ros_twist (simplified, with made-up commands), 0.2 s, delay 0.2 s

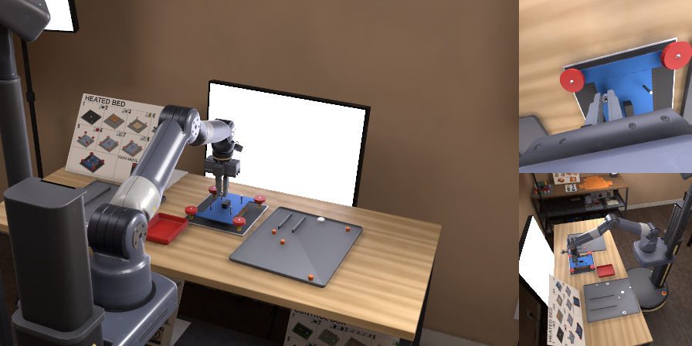R 706 34 57, 0 0 -100, 5 -100 0, 11. Base. Camera -966 -744 976, 85 33 -42, 37 -93 3

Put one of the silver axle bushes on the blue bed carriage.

twist: {linear: {x: 0.000, y: 0.000, z: -0.027}, angular: {x: 0.00, y: 0.00, z: 0.00}}
gripper: {position: 0.000}
cmd_vel: {linear: {x: 0.000, y: 0.000}, angular: {z: 0.00}}
